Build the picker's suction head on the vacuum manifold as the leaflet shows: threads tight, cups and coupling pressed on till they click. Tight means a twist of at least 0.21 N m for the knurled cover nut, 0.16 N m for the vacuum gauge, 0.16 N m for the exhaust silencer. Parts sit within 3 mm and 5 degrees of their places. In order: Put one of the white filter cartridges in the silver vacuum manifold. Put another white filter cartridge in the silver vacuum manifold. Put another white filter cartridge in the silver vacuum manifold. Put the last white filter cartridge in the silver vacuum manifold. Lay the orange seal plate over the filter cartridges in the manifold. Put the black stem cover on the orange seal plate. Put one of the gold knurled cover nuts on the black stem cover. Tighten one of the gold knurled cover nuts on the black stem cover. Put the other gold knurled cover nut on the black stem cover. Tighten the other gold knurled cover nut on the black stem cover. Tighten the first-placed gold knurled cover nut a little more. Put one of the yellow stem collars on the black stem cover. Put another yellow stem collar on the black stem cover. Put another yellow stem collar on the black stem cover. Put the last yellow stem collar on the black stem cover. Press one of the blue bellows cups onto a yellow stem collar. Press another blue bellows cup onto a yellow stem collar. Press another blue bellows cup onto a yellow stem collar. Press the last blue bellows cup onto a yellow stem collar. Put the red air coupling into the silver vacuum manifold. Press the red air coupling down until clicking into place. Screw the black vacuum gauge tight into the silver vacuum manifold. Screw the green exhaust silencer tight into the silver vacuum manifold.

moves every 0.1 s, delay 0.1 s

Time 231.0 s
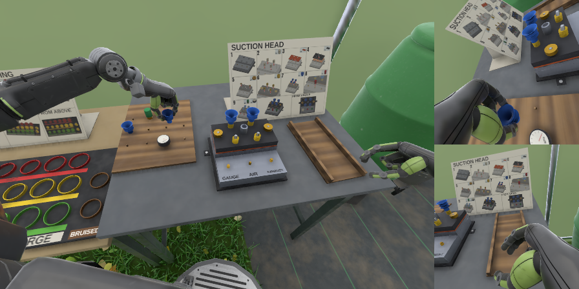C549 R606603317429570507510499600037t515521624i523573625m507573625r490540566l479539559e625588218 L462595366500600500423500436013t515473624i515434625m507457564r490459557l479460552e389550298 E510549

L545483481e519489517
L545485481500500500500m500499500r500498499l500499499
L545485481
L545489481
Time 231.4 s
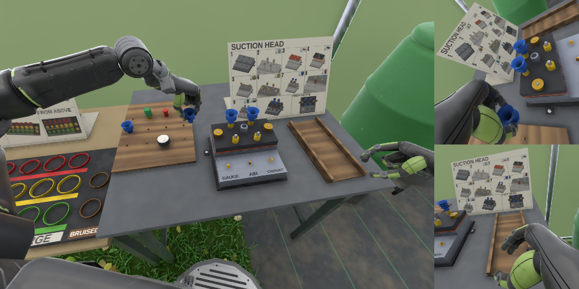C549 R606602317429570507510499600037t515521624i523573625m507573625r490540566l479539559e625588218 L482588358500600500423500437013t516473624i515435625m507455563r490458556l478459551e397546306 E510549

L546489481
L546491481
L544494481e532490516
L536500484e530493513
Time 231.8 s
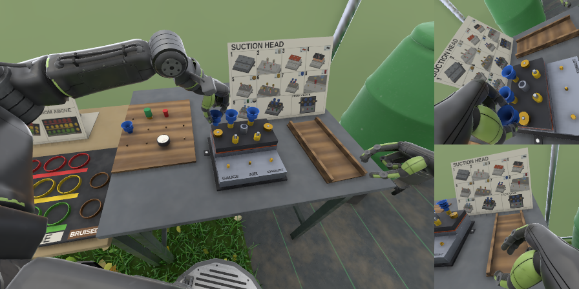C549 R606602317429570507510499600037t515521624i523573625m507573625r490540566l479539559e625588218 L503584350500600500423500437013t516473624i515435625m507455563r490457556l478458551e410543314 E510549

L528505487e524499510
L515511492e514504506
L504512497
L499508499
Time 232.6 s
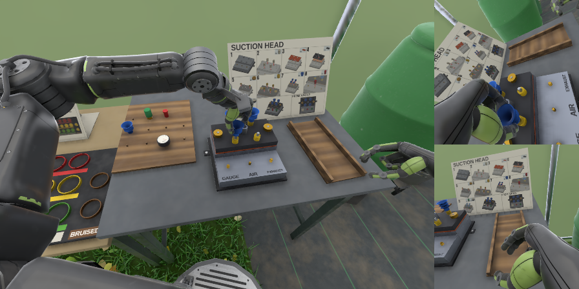C549 R605603317429570507510499600037t515521624i523573625m507573625r490540566l479539559e625588218 L516589344500600500423500437016t516475625i515433625m507455563r490457556l478458551e420543318 E510549

hold
L498499500t499487497
L497499500
hold
hold
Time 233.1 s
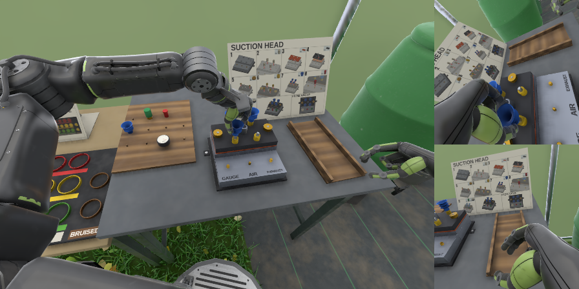C549 R605603317429570507510499600037t515521624i523573625m507573625r490540566l479539559e624588218 L515589345500600500423500437016t514475625i515433626m507455563r490457556l478458551e419543318 E510549

hold
L500499499
L500500499
L500502499
L499503499
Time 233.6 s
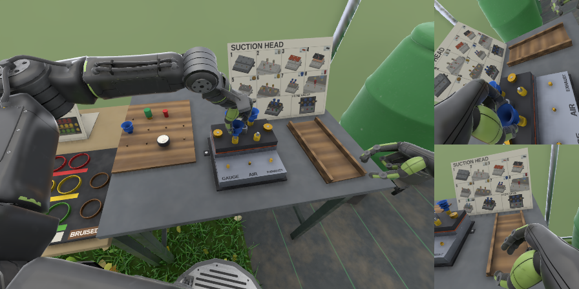C549 R605603317429570507510499600037t515521624i523573625m507573625r490540566l479539559e624588218 L515589345500600500423500437016t514475624i515432626m507455563r490457556l478458551e420543318 E510549

L499503499
L499504499
L499504499
L499504499
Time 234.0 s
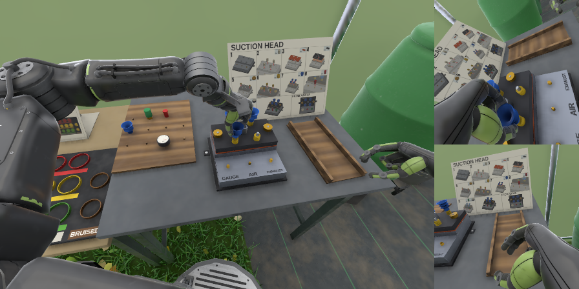C549 R605603317429570507510499600037t515521624i523573625m507573625r490540566l479539559e624588218 L516591345500600500423500437016t514475624i515432626m507455563r490457556l478458551e420544319 E510549

L499504499t501487497
L499504499
hold
L498501499
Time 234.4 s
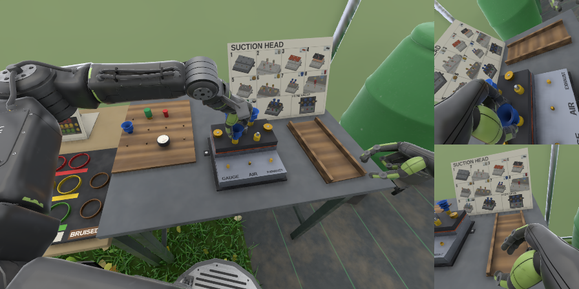C549 R605603317429570507510499600037t515521624i523573625m507573625r490540566l479539559e624588218 L516593345500600500423500437016t514475624i515432626m507455563r490457556l478458551e420545319 E510549

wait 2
Lt502484496i503517496r500500501l500500501
Lt503472491i505528490m500501501r500501501l501501501
Lt505461483i507538482
L499503499
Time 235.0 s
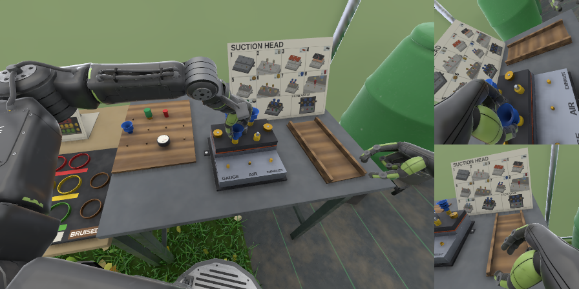C549 R605603317429570507510499600037t515521624i523573625m507573625r490540566l479539559e625588218 L516593345500600500423500437015t515474624i516433626m507455563r490457557l478459552e420545319 E510549

L499505499t505461483i507538481m500499499r500499499
L499506499l500499499
L499508499
L498510499
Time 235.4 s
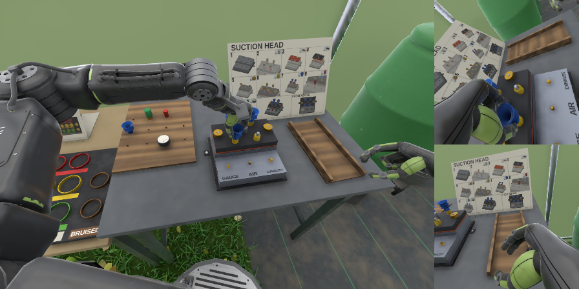C549 R606603317429570508510499600037t515521624i523573625m507573625r490540566l479539559e625588218 L516593345501600500423501437015t515474624i515433625m507455563r490457556l478458551e420546319 E510549

L498511499
L498513500
L498515500
L498516499
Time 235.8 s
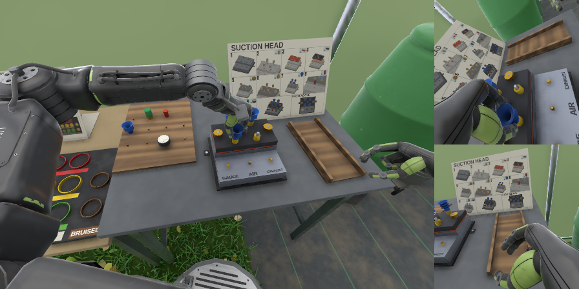C549 R606603317429570508510499600037t515521624i523573625m507573625r490540566l479539559e625589219 L516594345501600501423501437015t515474624i515434625m507455563r490457556l478458551e420546319 E510549

L499518499
L499519499
L500500502500500500500
hold
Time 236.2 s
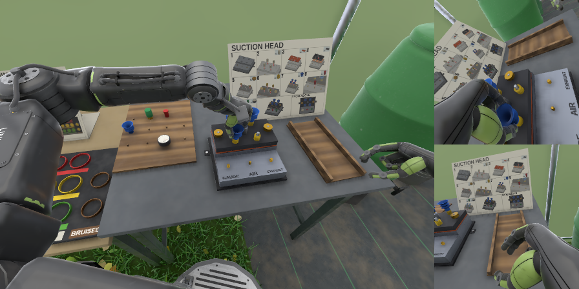C549 R606603318429570508510499600037t515521624i523573625m507573625r490540566l479539559e625589219 L516594346501600501423502437015t515475624i515434625m507455563r490457556l478458551e420547320 E510549

L500502501
Li507535484
hold
hold
hold
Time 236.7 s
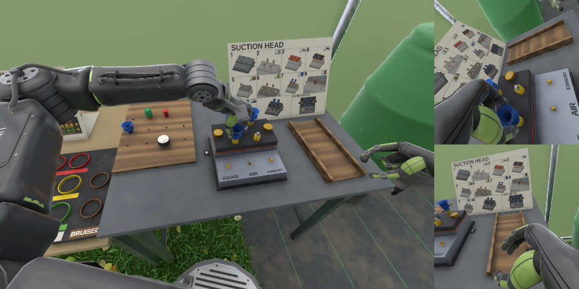C549 R606603317429570507510499600037t515521624i523573625m507573625r490540566l479539559e625589218 L516593345501600501423502437016t515476624i515435625m507455563r490457556l478458551e420547319 E510549

L500501501
L500500501t503468489i505528489
Lt501489498i502510498
Lt500501500i500499500
Lt500503500i499497500
Lt499504500i499495500
Lt500509499i500487500m500501505r500502503l500502503
Lt500508499i500490500m500502507l500501503
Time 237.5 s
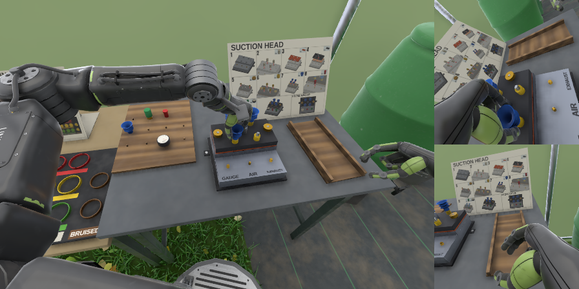C549 R606603317429570507510499600037t515521624i523573625m507573625r490540566l479539559e624588218 L516594345501600501423502437022t515481625i515432625m507455563r490457556l478458551e420547319 E510549

Lt500504500m500502507r500502507l501502506
Lt500499500m500500506r500500504l500501504
Lm500500504r500500503l500500503
L498497499t500498500m500500503r500500502l500500502
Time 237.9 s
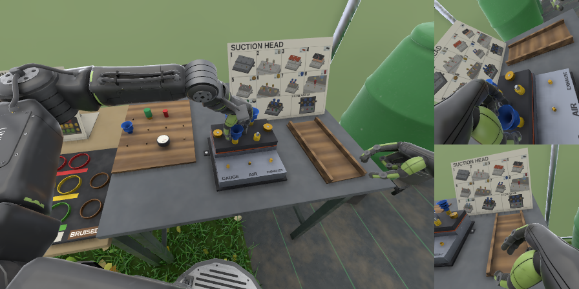C549 R605603317429570507510499600037t515521624i523573625m507573625r490540566l479539559e624588218 L516594345501600501423502437032t515487624i515422625m507457571r490459562l478460557e420547319 E510549

L498487499
L496478500t500501500i500499500r500500502
L480479505500499500500t500501500r500500502l501500501
L463486510500498500500
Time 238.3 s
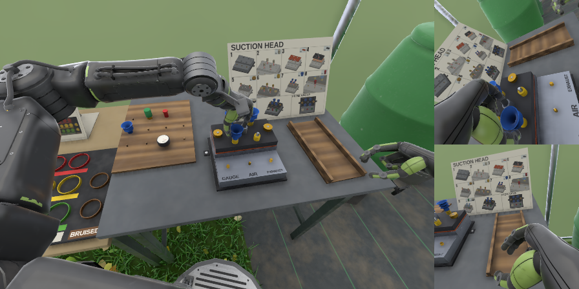C549 R605603317429570507510499600037t515521624i523573625m507573625r490540566l479539559e624588218 L515589345501600501423502437031t515485624i515422625m507457574r490459564l478460558e419544318 E510549

L452495513500496500500r500501501l500501501e463499482
L449502514500495500500
L449506514500495500500
L450508514499494500500
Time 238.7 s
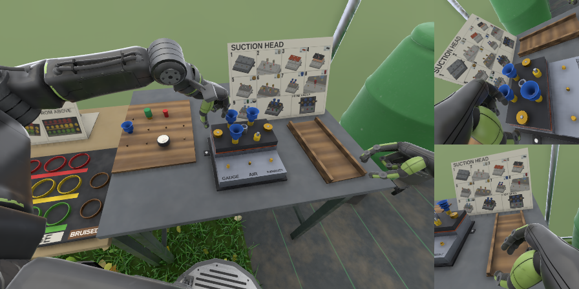C549 R605603317429570507510499600037t515521624i523573625m507573625r490540566l479539559e625588218 L497586351501600502426502432032t515486624i515421625m507457574r490460566l478461560e405544311 E510549

L449510514500493500500
L449511514500493500500
L449511514500493500500e477503477
L450511514500493500500
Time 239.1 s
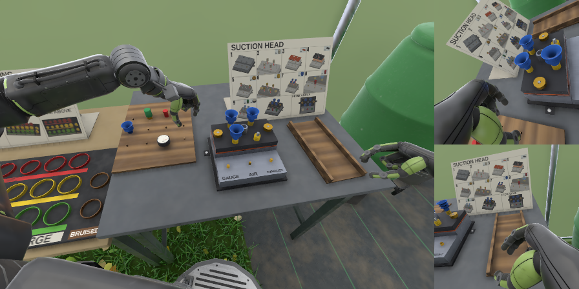C549 R606603317429570507510499600037t515521624i523573625m507573625r490540566l479539559e625588218 L475591358502600501433502426032t515486624i515421625m507457574r490460566l478461560e391548301 E510549

L450511515500493500500
L450512514500493500500
L450512514500493500500
L450513514500493500500
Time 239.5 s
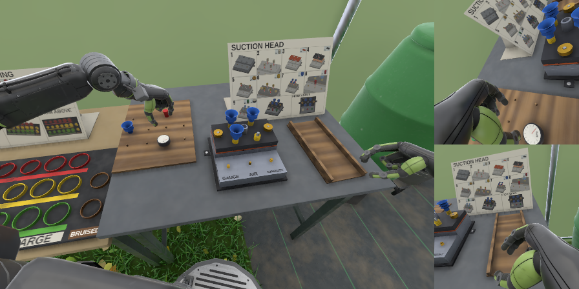C549 R606603317429570507510499600037t515521624i523573625m507573625r490540566l479539559e625588218 L453596365502600501442502419032t515486624i515421625m507457574r490460566l478461560e383550291 E510549

L450512515500494500500
L451512514500495501500
L454513513500495501500
L458512512500496500500
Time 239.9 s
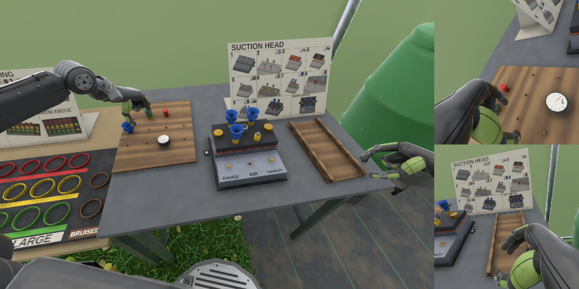C549 R606603317429570507510499600037t515521624i523573625m507573625r490540566l479539559e625588218 L431602371501600501449501414032t515486624i515421625m507457574r490460566l478461560e379553285 E510549

L466509509e498499498
L476505507501499500500
L488502503
hold
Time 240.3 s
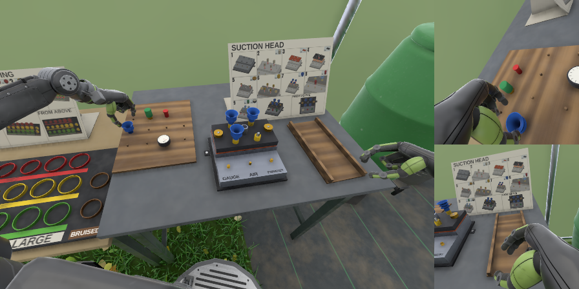C549 R606603317429570507510499600037t515521624i523573625m507573625r490540566l479539559e625588218 L416607376502600501453502412032t515486624i515421625m507457574r490460566l478461560e378553284 E510549

hold
hold
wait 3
L501499499
hold
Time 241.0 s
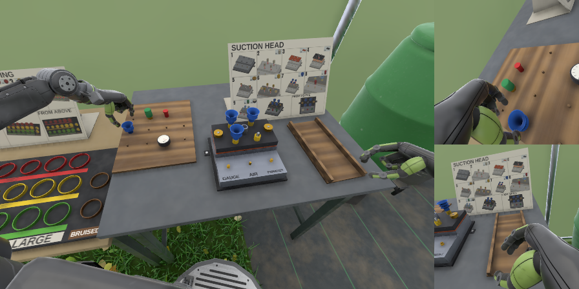C549 R606603317429570507510499600037t515521624i523573625m507573625r490540566l479539559e625588218 L415607376501600501453502412032t515486624i515421625m507457574r490460566l478461560e378553283 E510549

hold
hold
L499507498
L499516496499500501500
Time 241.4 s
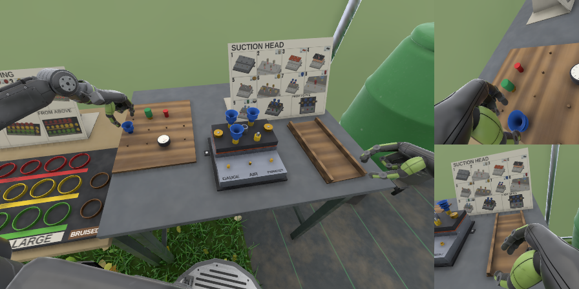C549 R606603317429570507510499600037t515521624i523573625m507573625r490540566l479539559e625589218 L416607376501600501453502412032t515486624i515421625m507457574r490460566l478461560e378553284 E510549

L499517497
L500513499
L500510499500500501500
L500508499
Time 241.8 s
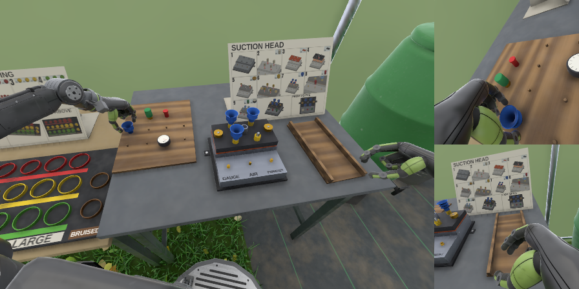C549 R606603317429570507510499600037t515521624i523573625m507573625r490540566l479539559e625588218 L415615375500600500453500412032t515486624i515421625m507457574r490460566l478461560e378555284 E510549

L500503499500500500500
hold
hold
Lt500495500i500505500
L500499499
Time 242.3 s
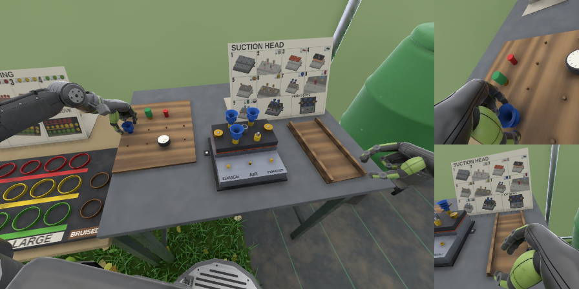C549 R606603317429570507510499600037t515521624i523573625m507573625r490540566l479539559e625589218 L415616375500600500453500412032t515486624i515421625m507457574r490460566l478461560e379556284 E510549

Lt500495500i500505500
Lt500496500i500505500
Lt500496500i500505500
Lt500496500i500505500
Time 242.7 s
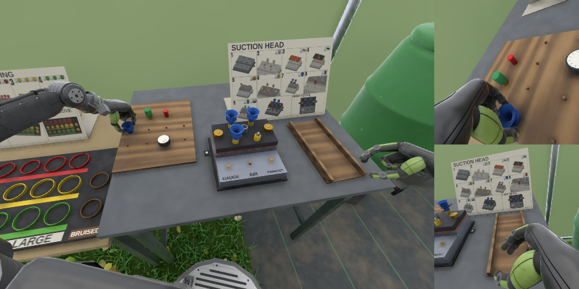C549 R606603317429570507510499600037t515521624i523573625m507573625r490540566l479539559e625588218 L415616375500600500453500412022t515480624i515428625m507457574r490460566l478461560e379556284 E510549

Lt500496500i500505500
Lt500499500i500502500
Lt500495499i501506499m500500499r500500499l501499499
Lt500491498i501510497m500500497r500500497l501499497
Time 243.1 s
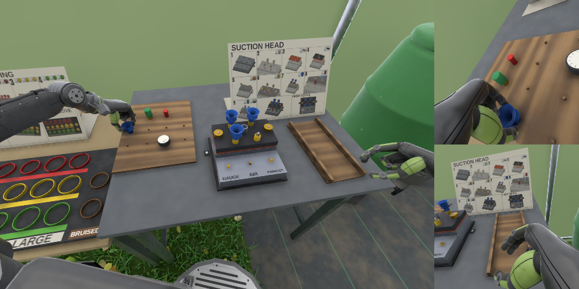C549 R606603317429570507510499600037t515521624i523573625m507573625r490540566l479539559e625588218 L415616375500600500453500412020t515478625i515430626m507457574r490460566l478461560e379556284 E510549

L500498499t501489498i502511497
L501490499t501488498i501511498m500500497r500500497l501500497
L504481498i501510498m500500497r500500497
L516474496m500500497r500500497l500500498
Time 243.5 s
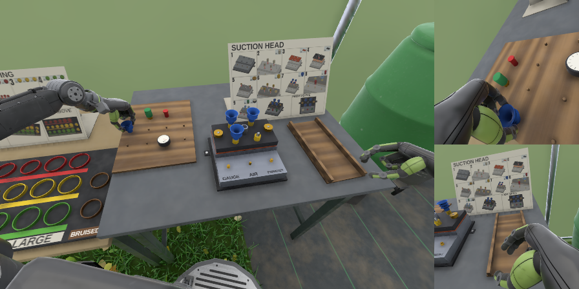C549 R606603317429570507510499600037t515521624i523573625m507573625r490540566l479539559e625588218 L416614375500600500453500412016t515476624i515432625m507457570r490460562l479460556e379555284 E510549

L529472493t501490498m500500497r500500497l500500498
L538473491
L543475489i501511497m500500497r500499497l500499498
Re500500499 L545476489e507491512
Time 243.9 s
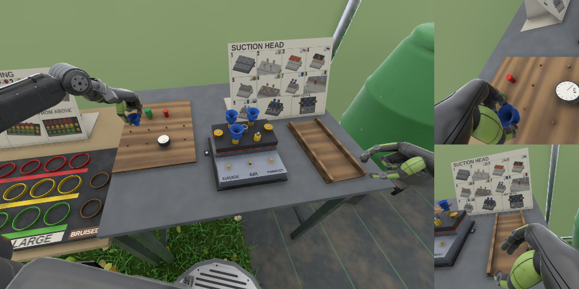C549 R606603317429570507510499600037t515521624i523573625m507573625r490540566l479539559e625589218 L429602372500600500453500412015t515474624i515433625m507457567r491460559l479460554e379553285 E510549

L546477489
L547479489i502510498m500499498r499499499l500499498
L547481488
L547481488
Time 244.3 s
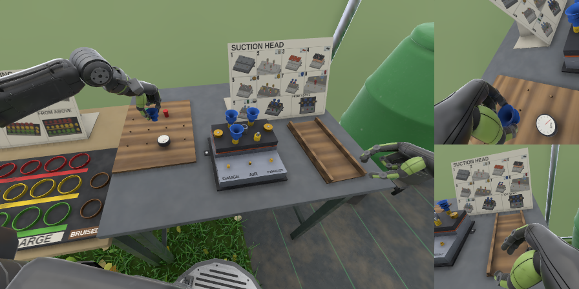C549 R606603317429570507510499600037t515521624i523573625m507573625r490540566l479539559e625588218 L449593368500600500453500412014t515474624i515434625m507456564r490459557l478459552e383550291 E510549

L547481488t502491498m500499499r500499499e521489523
L548483488e524487524
L548484488
L548485488
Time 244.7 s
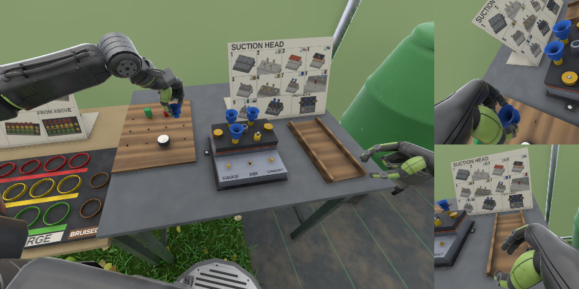C549 R606602317429570507510499600037t515521624i523573625m507573625r490540566l479539559e625588218 L470585362500600500453500412014t515474624i516434625m507455563r490458556l478459551e391545300 E510549

L548486488
L548487488t501490498i501511497r500499500
L548488488e537487521
L548489488e540486519
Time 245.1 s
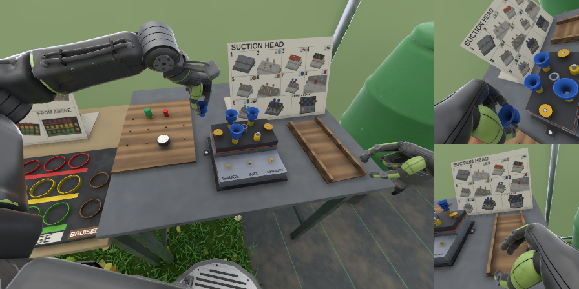C549 R606603317429570507510499600037t515521624i523573625m507573625r490540566l479539559e625588218 L492580357500600500453500412014t516474624i516434625m507455563r490458556l478459551e405541311 E510549

L548491488e541489517
L549495487e544492515
L549496488e545492512
L548502488
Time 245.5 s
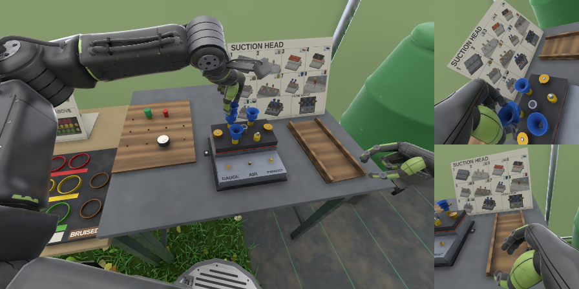C549 R605603317429570507510499600037t515521624i523573625m507573625r490540566l479539559e625588218 L514577352500600500453499412014t515474624i515434625m507455563r490457556l478459551e423536318 E510549

L544509489
L534517491
L521521494
L509520496
